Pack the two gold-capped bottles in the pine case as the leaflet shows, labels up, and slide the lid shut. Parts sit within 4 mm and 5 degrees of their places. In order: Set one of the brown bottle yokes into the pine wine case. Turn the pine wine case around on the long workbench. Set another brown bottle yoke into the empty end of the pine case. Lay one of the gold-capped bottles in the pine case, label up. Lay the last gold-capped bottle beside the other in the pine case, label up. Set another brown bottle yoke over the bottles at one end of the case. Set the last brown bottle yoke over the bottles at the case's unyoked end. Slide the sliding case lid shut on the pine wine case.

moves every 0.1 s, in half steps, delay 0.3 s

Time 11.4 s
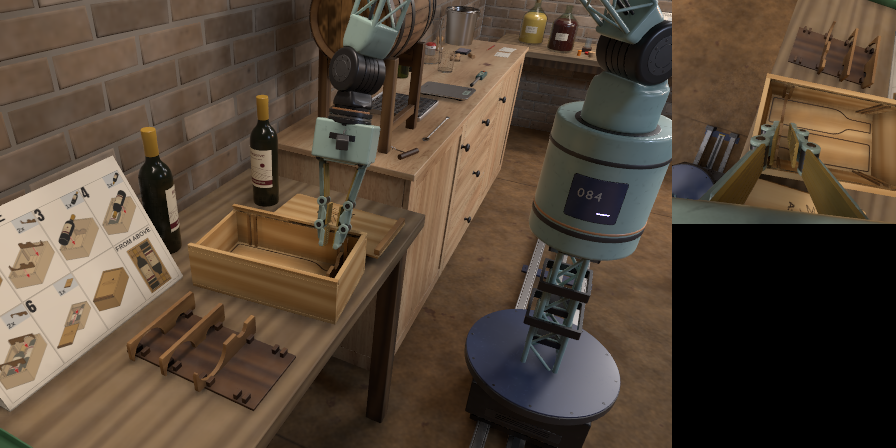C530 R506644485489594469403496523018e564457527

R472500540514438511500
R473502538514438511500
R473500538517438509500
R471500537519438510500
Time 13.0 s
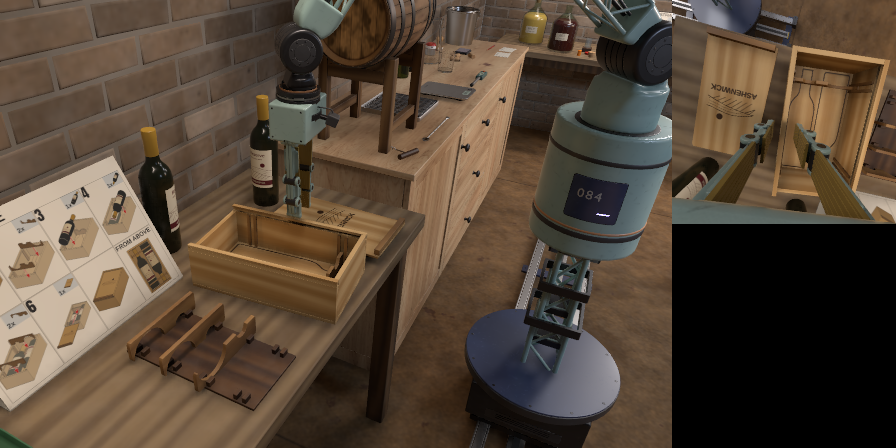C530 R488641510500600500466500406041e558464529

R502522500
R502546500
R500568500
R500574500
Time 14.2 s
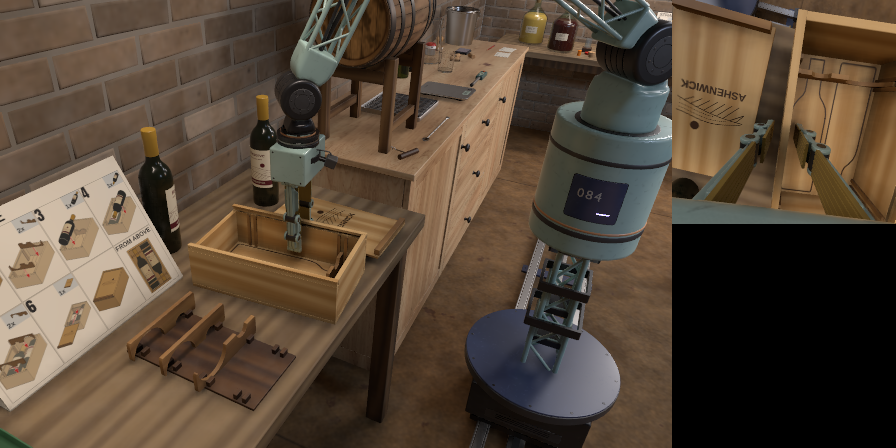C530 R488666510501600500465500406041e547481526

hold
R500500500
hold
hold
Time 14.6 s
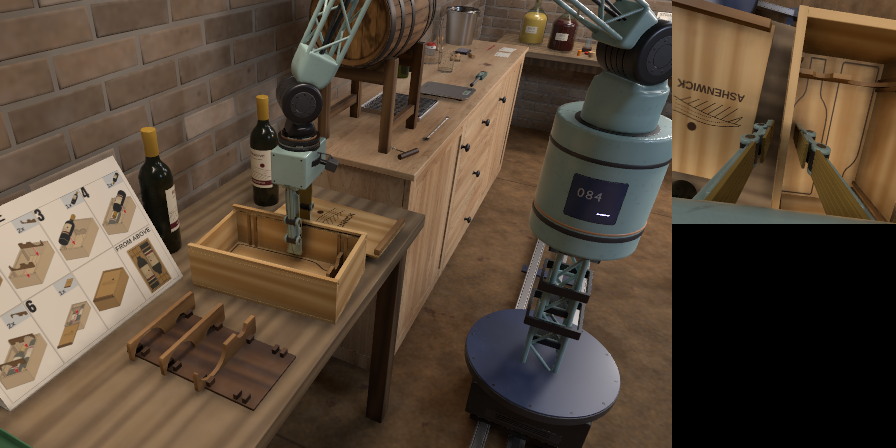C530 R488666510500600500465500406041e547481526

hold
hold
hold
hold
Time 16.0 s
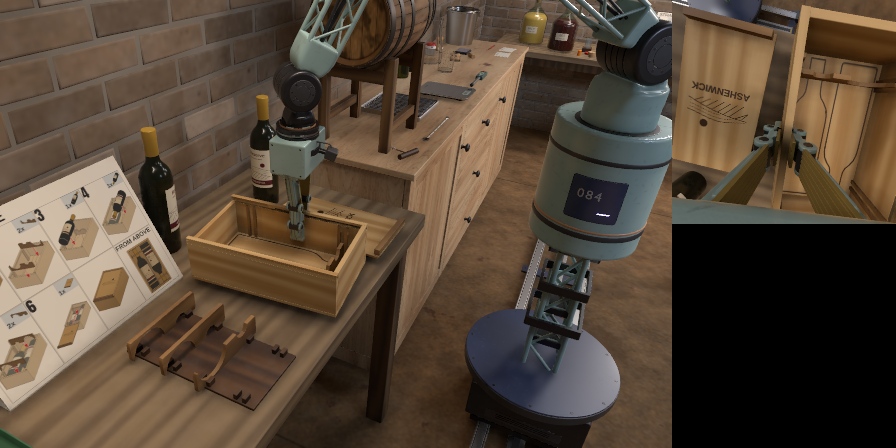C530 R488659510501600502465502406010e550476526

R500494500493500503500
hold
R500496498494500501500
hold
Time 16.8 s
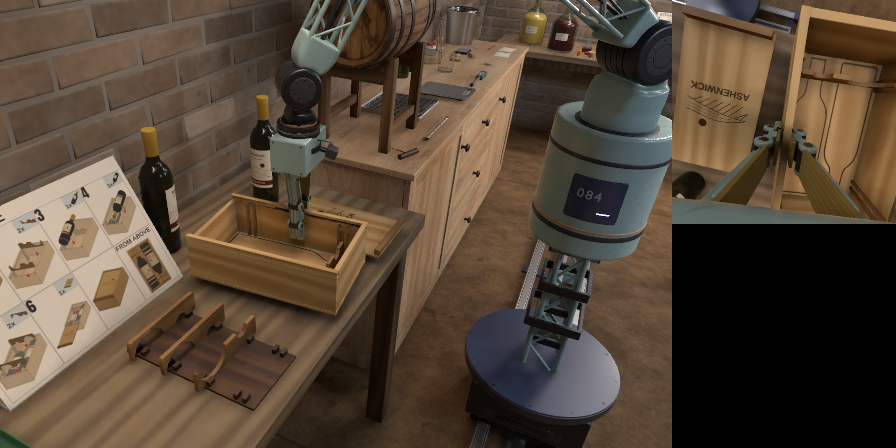C530 R488659510500600500465500406010e550476527

R487434502495484503500
R475452503496470501500
R465476504496458501500
R458492504495454503500
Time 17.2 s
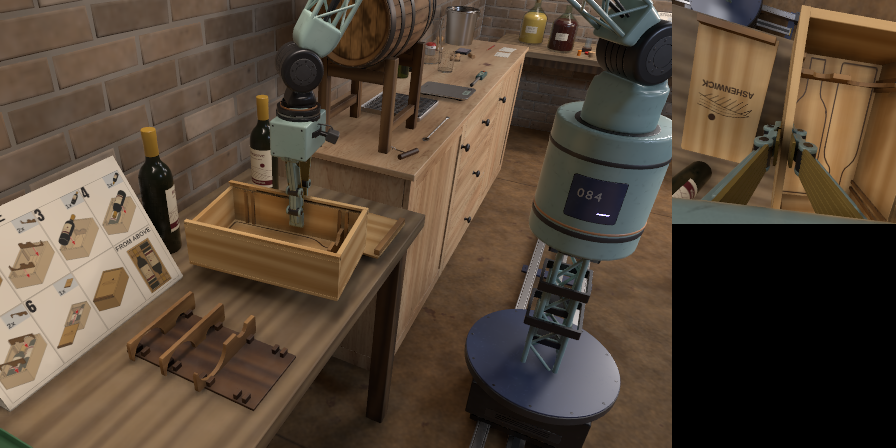C530 R487647510500600500472500404010e555468529

R457496502495454505500
R458494498495454505500
R460498495495454503500
R461496489495454503500
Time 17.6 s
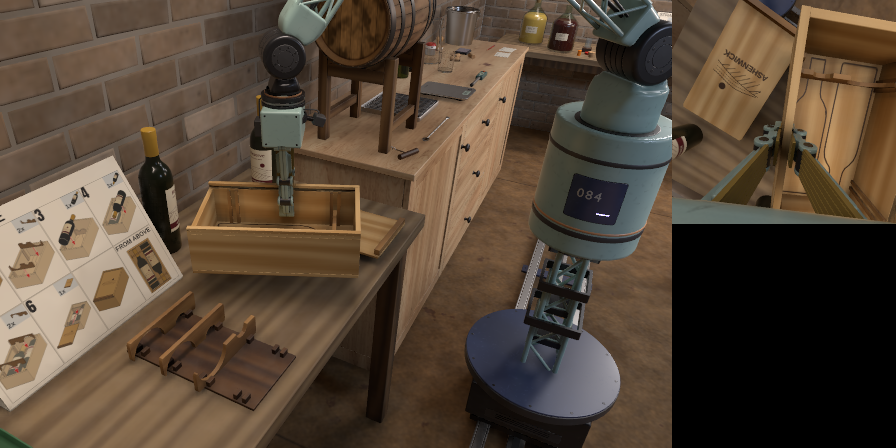C530 R478644511501600500507500400010e553470530

R460494486495452505500
R461496482495452505500
R465496479496454501500
R468496476496454501500
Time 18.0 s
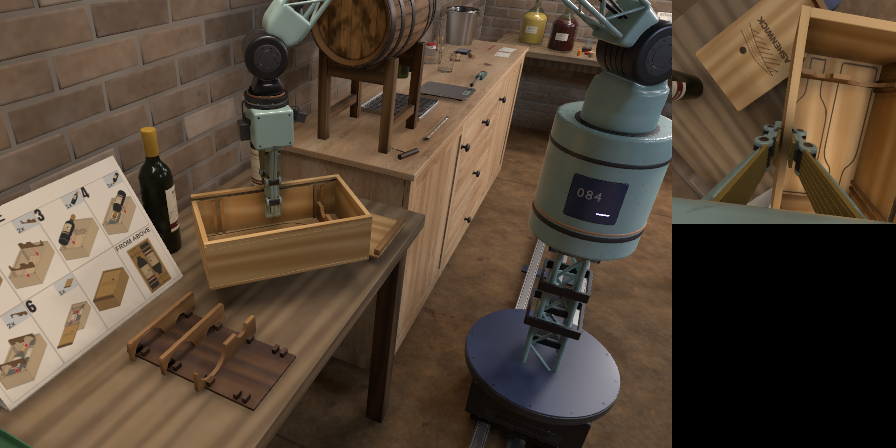C530 R470644509500600500545500411010e550475529

R469494472494454501500
R473496469494454501500
R476496467496452499500
R478494463496452499500
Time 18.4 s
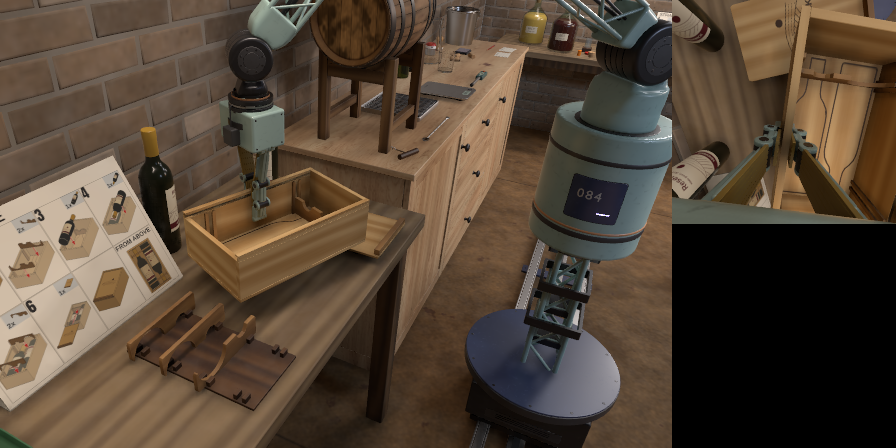C530 R462644504499600500575501434010e547480527

R481494462496454499500
R485496463496454499500
R487496461496454499500
R493494460498454498500
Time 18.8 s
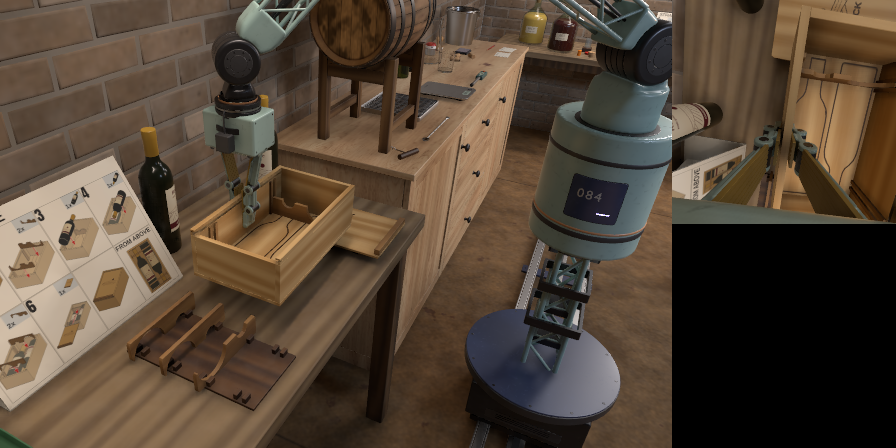C530 R457644496499600500594501467010e546484522

R498494459498452498500
R502496458498452498500
R504496458498454498500
R510494459499454496500
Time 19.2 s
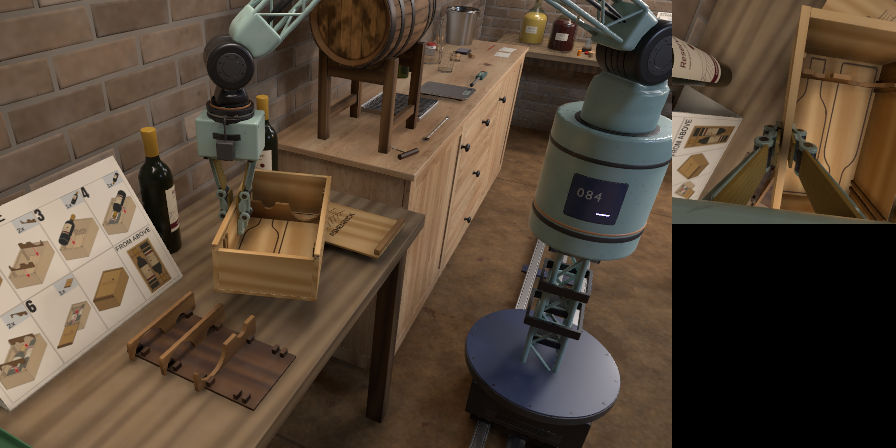C530 R455644488498600499600502505010e546487518

R511496461501454494500
R515496464503454493500
R519496463503456493500
R523494464501454494500
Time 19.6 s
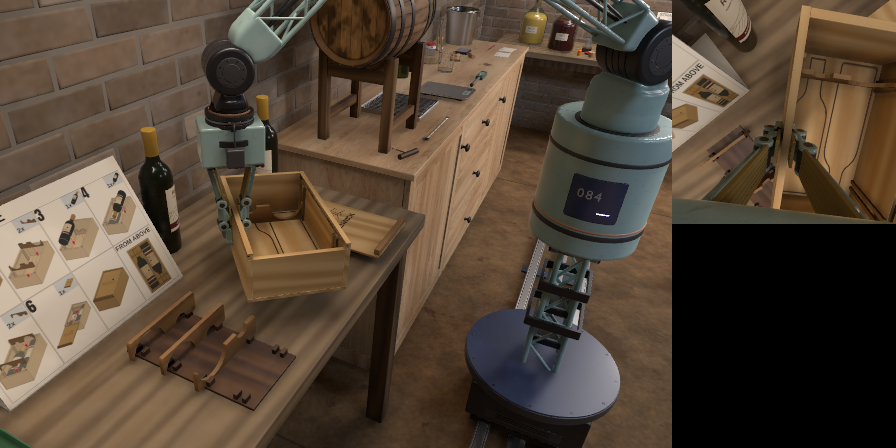C530 R457644479498600498591503541010e547488513

R524494468501454496500
R528496471503454496500
R530506473503458494500
R520530481505472495500
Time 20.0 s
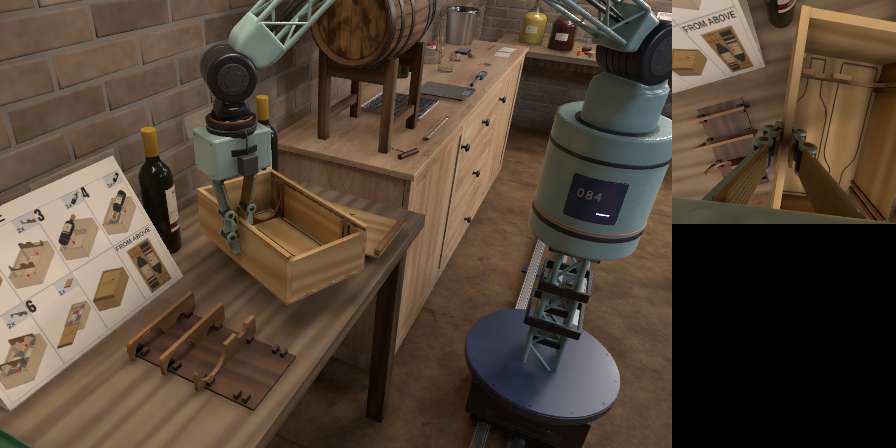C530 R461645471499600498570502572010e549488508

R507554493505488493500
R502568498
R502566500
R502548500
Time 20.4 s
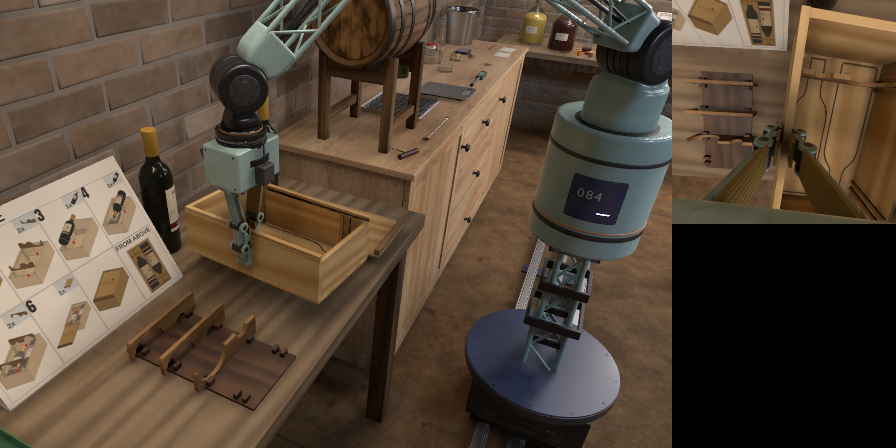C530 R465653467502600499551500586010e548492504

R502530502
R502518502
R502516500
R502510498504498499500
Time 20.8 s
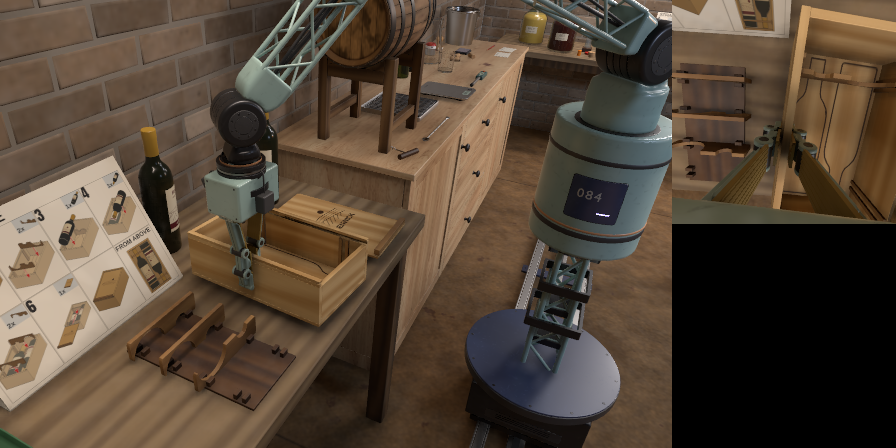C530 R465664467501600499551501586010e545500503

hold
hold
hold
R500502502497498504522
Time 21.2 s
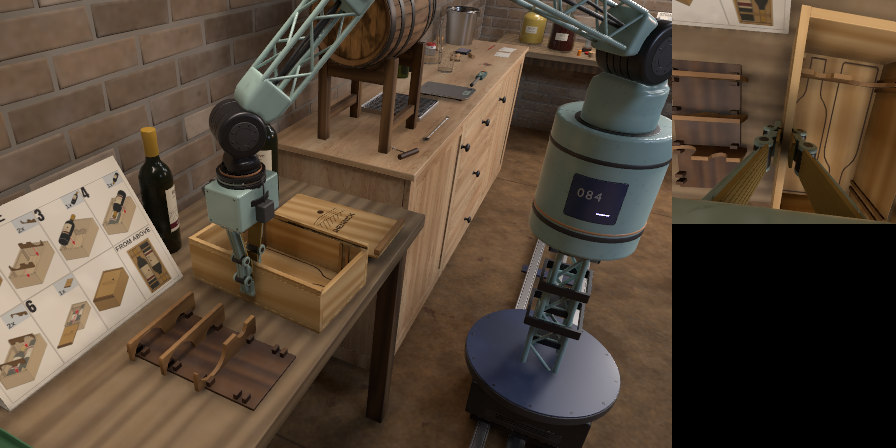C530 R465666467502600501551498586010e544503501

hold
hold
R500500500
hold
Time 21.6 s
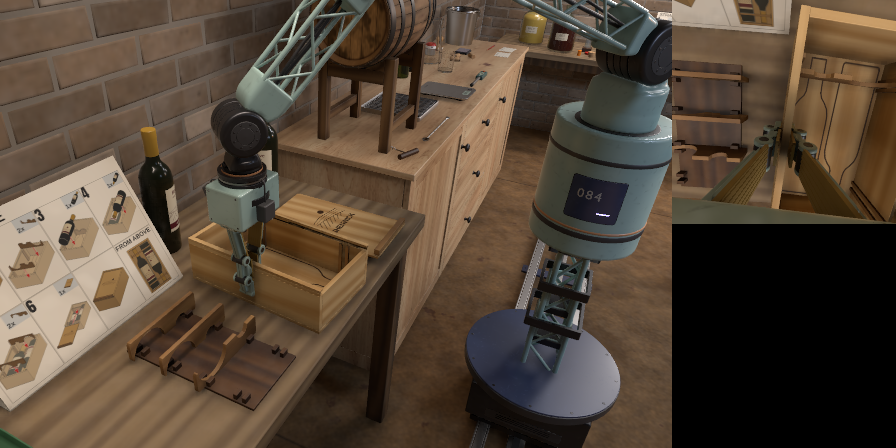C530 R465666467500600499551501586010e544502502

hold
R500498500
R500478500
R500452500
R500422500
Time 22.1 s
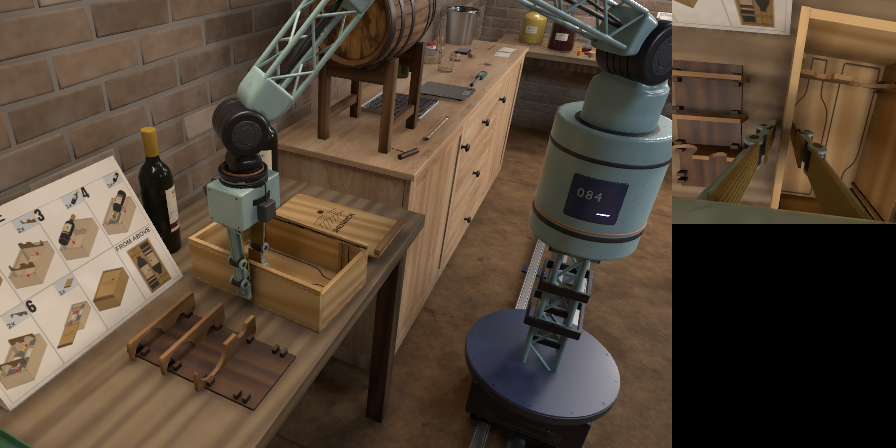C530 R465666467500600500550500586032e544502502

R500406498500500500504
R501406494498508500500
R499418486496518499500
R499442473492532500500
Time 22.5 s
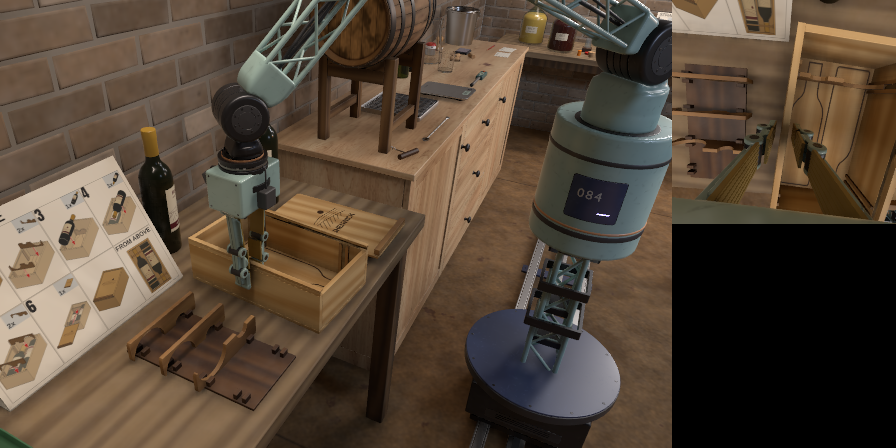C530 R465654467499600500550501587032e549491504

R500464459487546502500
R499482451484556501500
R497494449482558499500
R496500448480560498500
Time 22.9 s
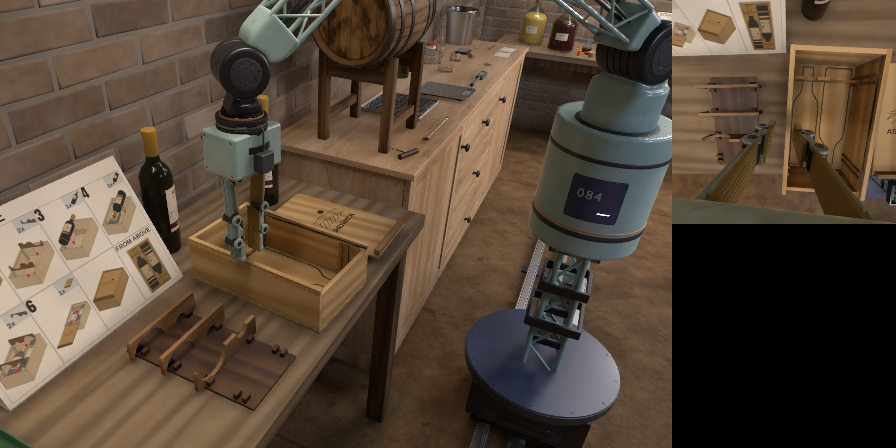C530 R465639463497600495565505576036e553482505

R498504447480562496500
R498510447480562496500
R497518449481560494500
R497524449479560492500
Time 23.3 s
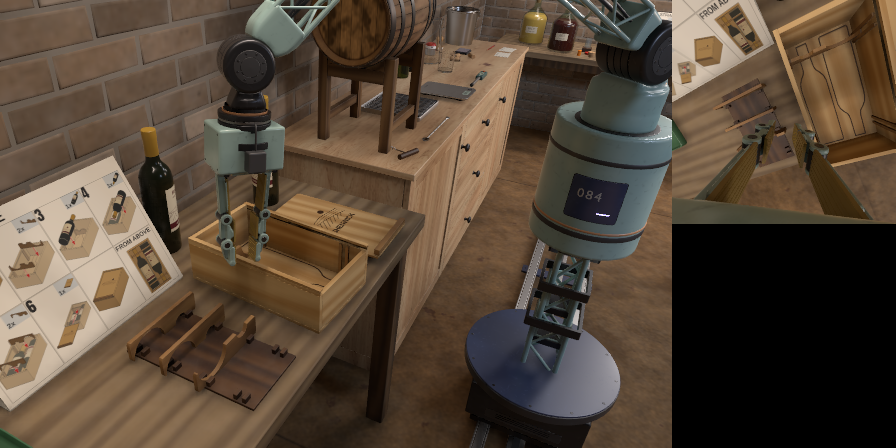C530 R465637452494599485591512539036e555482503

R497528449479560492500
R499534449481558492500
R499534453483554493500
R498528465485542493500
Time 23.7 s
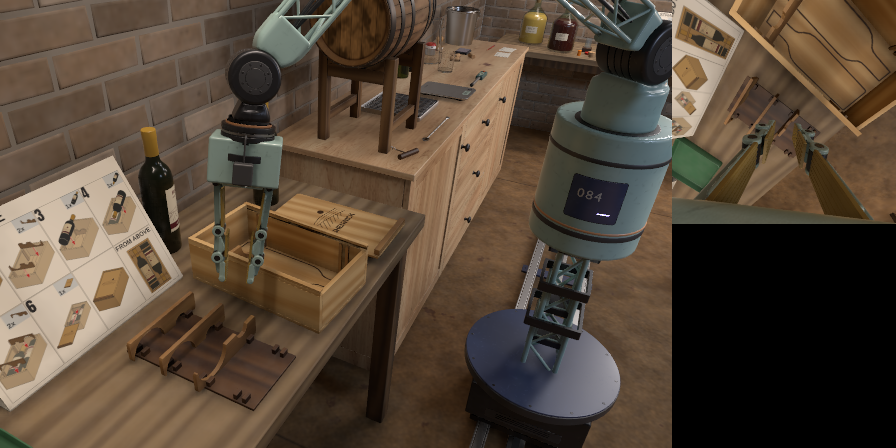C530 R464641440489596476599509493036e554485500

R500520478489526494500
R500510490494512499500
R499504496498504500500
hold
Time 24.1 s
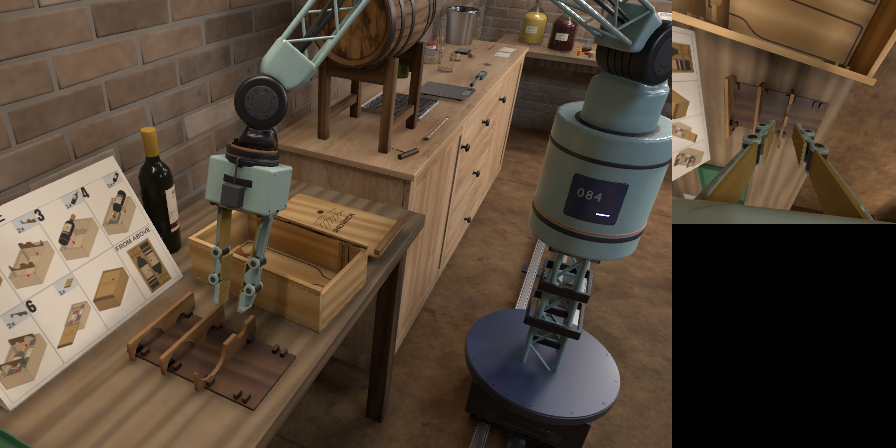C530 R464648432485594470591501458036e554489496

hold
R499518496
R497538493
R494560489
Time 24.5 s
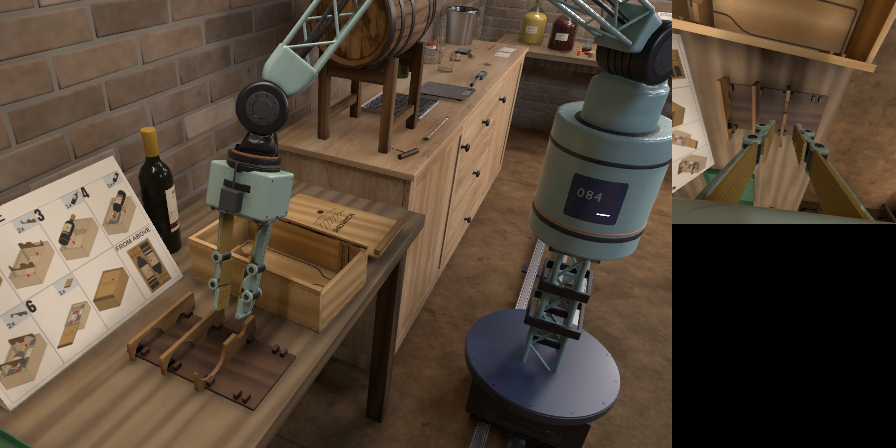C530 R464648431485594470589500455036e554489496

R494566487
R496560489
R495550493
R497536495
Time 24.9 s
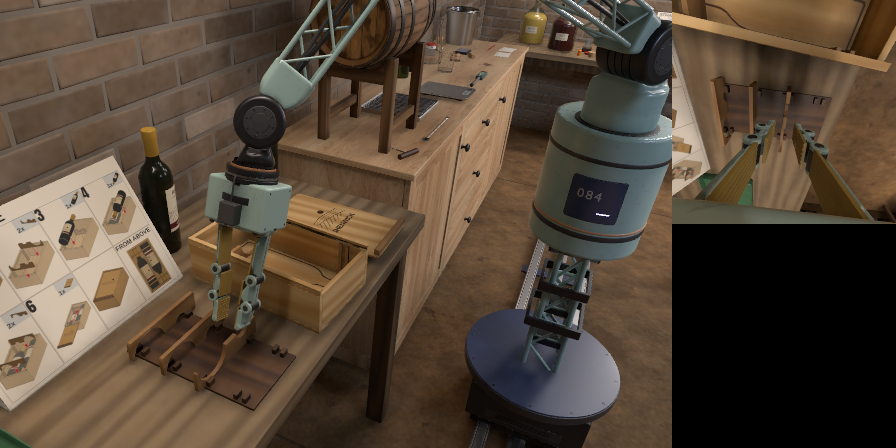C530 R463659429486594470589499455036e550498494

R499532496
R501518496
hold
R500500500500500502500
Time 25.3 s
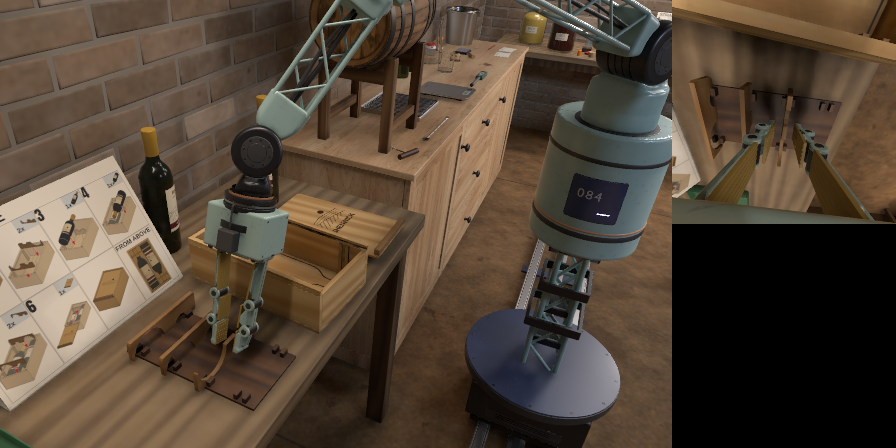C530 R462668427486594470589499455036e548505492

R500500500500500502464
hold
hold
hold
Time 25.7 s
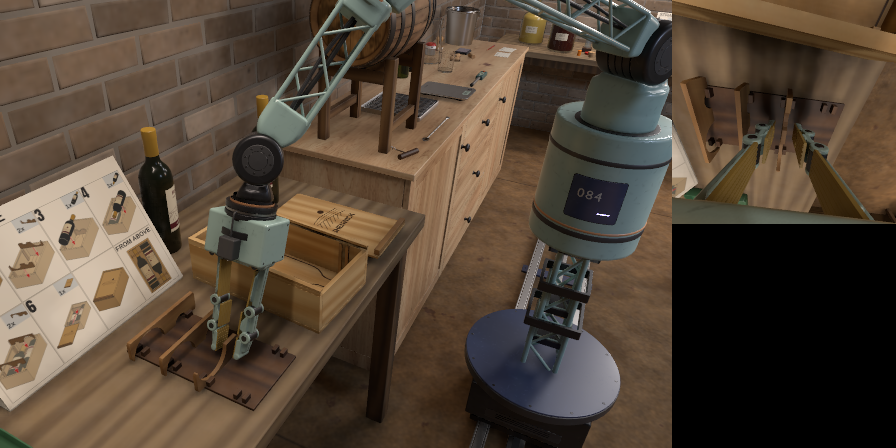C530 R462669427485594469589500455036e548505492

hold
hold
hold
hold
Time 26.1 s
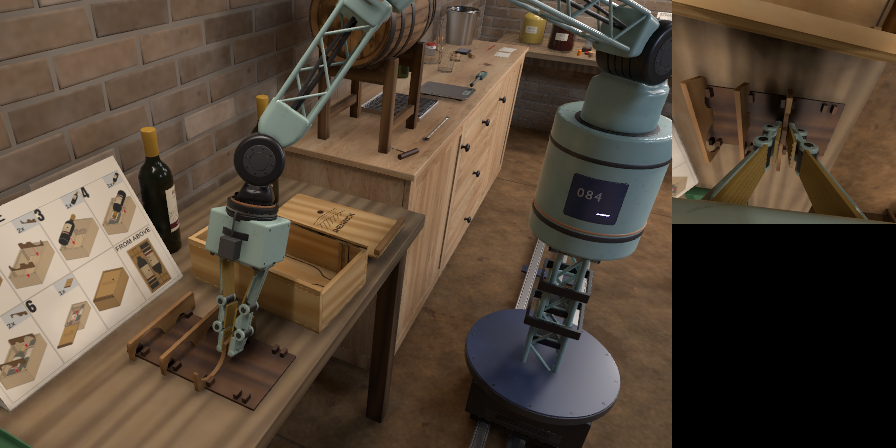C530 R462669427484594469589500455008e548505492

R500476500
R500450500
R500420502
R502408502
R512402512499500496500
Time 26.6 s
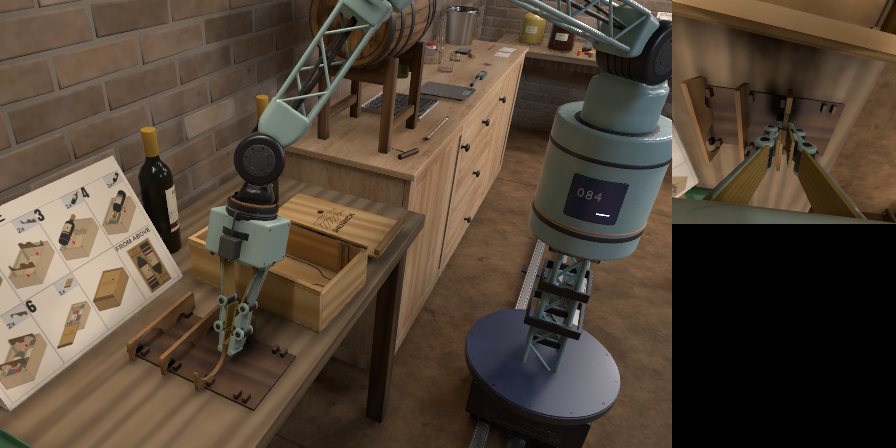C530 R462666427484594469589500455007e549501492

R523406527497500495500
R538426546494500497500
R554444561493500497500
R564464571493500497500
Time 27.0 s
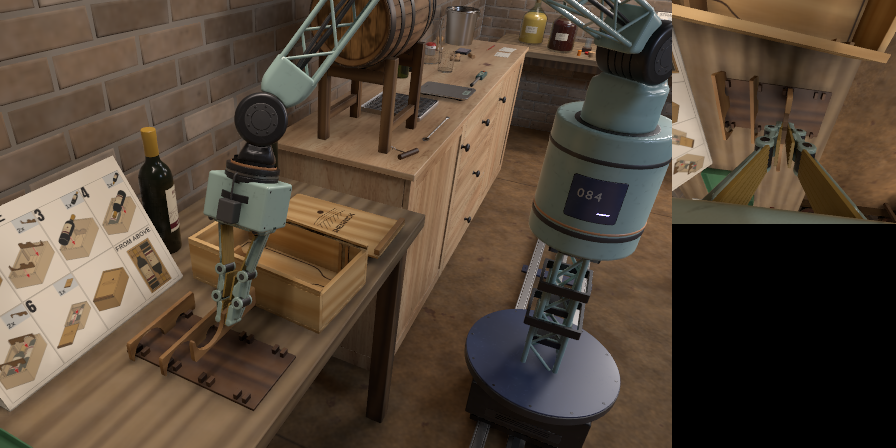C530 R464644430484593468589500454007e555486497

R569478576495502495500
R571490578497502495500
R571498578500502498500
R573506579502502498500
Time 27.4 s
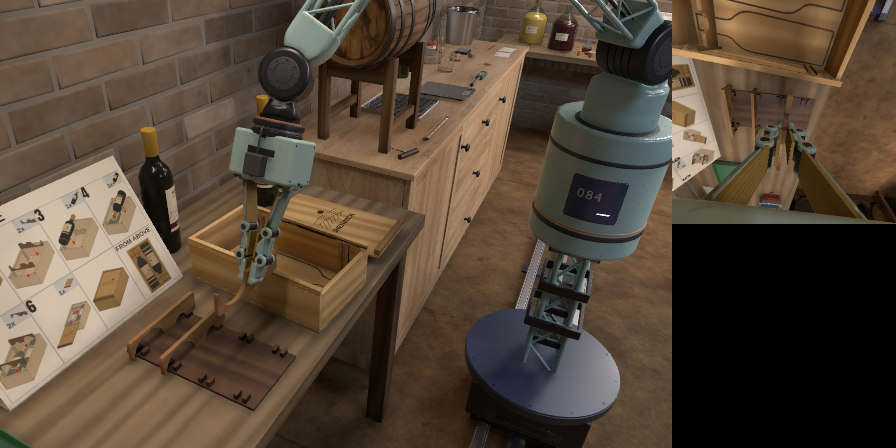C530 R477635444483591463588497453007e562469508

R573514579507504497500
R573522579509504496500
R569526574511502496500
R556526561511502496500
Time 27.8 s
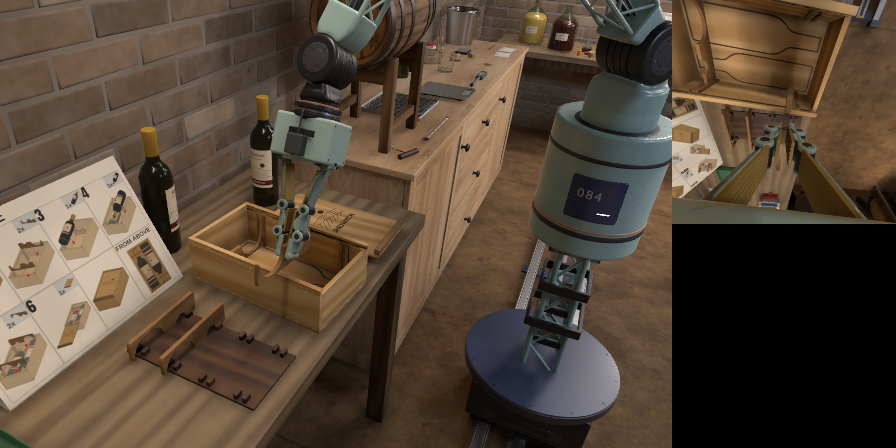C530 R490635459481591462587498451007e567459516

R540524544509502496500
R524516523507500495500
R511510508
hold
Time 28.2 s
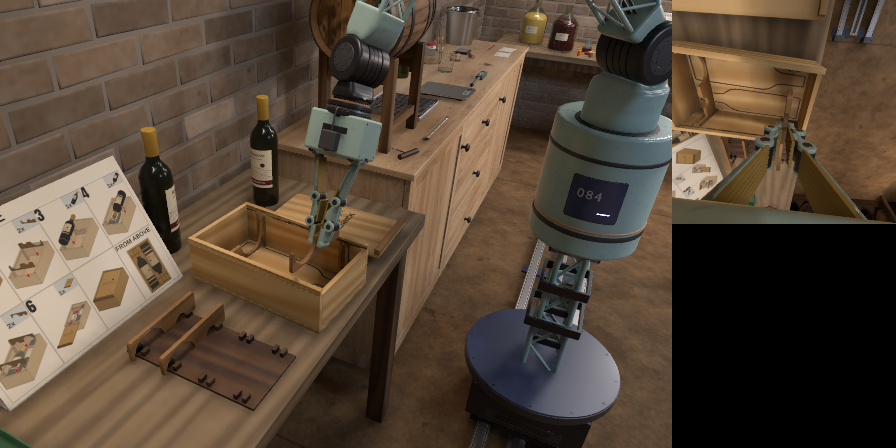C530 R503639473481593468586500449007e568455519

R500502500
R500502500
R500512502
R498524502
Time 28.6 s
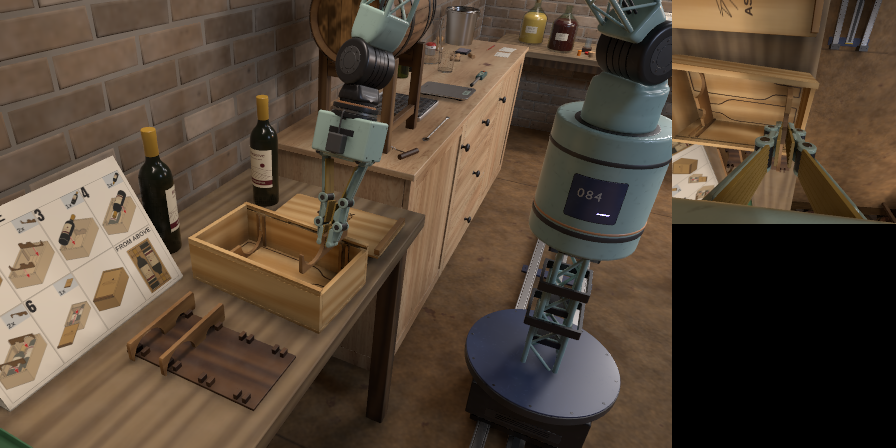C530 R505641474483594470586500449007e568455519

R498528500
R500530500
R500534500
R498540500
